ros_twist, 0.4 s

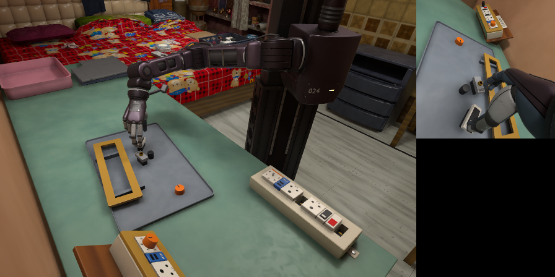R 127 -594 71, 0 0 -100, 98 -21 1, 70, tips 12 -2 105, 20 81 106, 5 80 105, -9 34 56, -18 33 50. Base. Camera 845 -505 568, -80 15 -58, 15 99 4

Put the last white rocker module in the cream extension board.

twist: {linear: {x: -0.037, y: -0.016, z: -0.003}, angular: {x: 0.01, y: 0.00, z: -0.02}}
gripper: {position: 0.070}
thumb: {thumb_x: 0.000, thumb_y: 0.000, thumb_z: 0.000}
index: {index_x: 0.000, index_y: 0.000, index_z: 0.000}
middle: {middle_x: 0.000, middle_y: 0.000, middle_z: 0.000}
ring: {ring_x: 0.000, ring_y: 0.000, ring_z: 0.000}
little: {little_x: 0.000, little_y: 0.000, little_z: 0.000}
cmd_vel: {linear: {x: 0.000, y: 0.000}, angular: {z: 0.000}}
